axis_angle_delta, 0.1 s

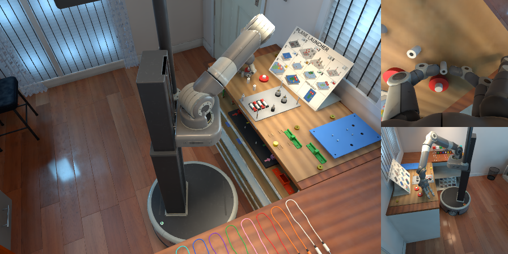R 341 553 829, -3 3 -100, -81 58 4, 20, tips 0 -23 158, 30 125 157, 0 20 160, -30 125 157. Base. Camera 85 -848 1955, -5 65 -76, 100 1 -5

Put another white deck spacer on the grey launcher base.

gripper: 1.3; thumb: 0.0 0.2 0.0; index: 0.0 0.0 0.0; middle: 0.0 -0.5 0.0; ring: 0.0 0.0 0.0
